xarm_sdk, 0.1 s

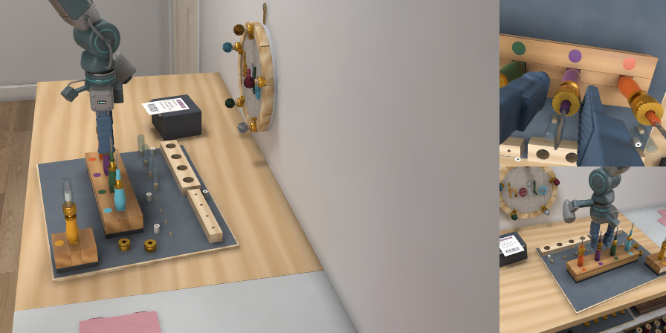R 457 295 132, 1 0 -100, -10 100 0, 33. Base. Camera 625 -1000 822, 11 86 -51, 99 -10 4
arm.set_servo_cartesian([456.5, 294.7, 131.6, 179.9, 0.5, -174.5])
arm.set_gripper_position(316)
base.move(0.0, 0.0, 0.0)

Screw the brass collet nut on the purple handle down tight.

arm.set_servo_cartesian([448.8, 291.9, 131.0, 180.0, 0.4, -146.0])
base.move(0.0, 0.2, 0.0)
